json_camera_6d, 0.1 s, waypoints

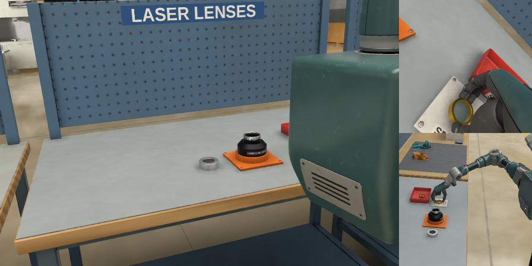R 384 30 1181, 5 95 31, -44 -26 86, 38, tips 15 21 124, 24 74 125, 6 74 125, -10 40 62, -21 40 56. Base. Camera 432, -4 -95 -31
{"arm": {"position": [0.384, 0.030, 1.181], "rotation": [-0.895, 0.176, -0.411, -0.444, -0.256, 0.858], "gripper": 0.038, "thumb": [0.015, 0.021, 0.124], "index": [0.024, 0.074, 0.125], "middle": [0.006, 0.074, 0.125], "ring": [-0.010, 0.040, 0.062], "little": [-0.021, 0.040, 0.056]}, "base": [0.000, 0.000, 0.000]}

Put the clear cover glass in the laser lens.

{"arm": {"position": [0.383, 0.021, 1.178], "rotation": [-0.898, 0.182, -0.400, -0.436, -0.257, 0.863], "gripper": 0.022, "thumb": [0.016, 0.032, 0.122], "index": [0.023, 0.066, 0.124], "middle": [0.006, 0.068, 0.124], "ring": [-0.010, 0.040, 0.061], "little": [-0.020, 0.040, 0.055]}, "base": [0.000, 0.000, 0.001]}
